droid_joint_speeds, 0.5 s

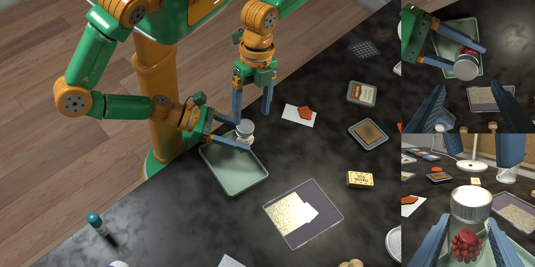R joints 168 127 128 116 -79 -26 -71, 341 -90 87, 82 49 -30, 52 -86 0, 51. L joints 93 1 -93 98 -102 77 -103, 339 -87 186, 21 -20 -96, 38 92 -11, 65. Torso joints 853. Camera 567 -512 843, -36 40 -85, 74 67 0

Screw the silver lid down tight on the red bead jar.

[-0.11, -0.18, 0.06, -0.09, -0.32, -0.14, 0.49, 0.52, -0.14, 0.37, -0.11, 0.85, -1.08, -0.13, 0.69, 0.19, 0.003]
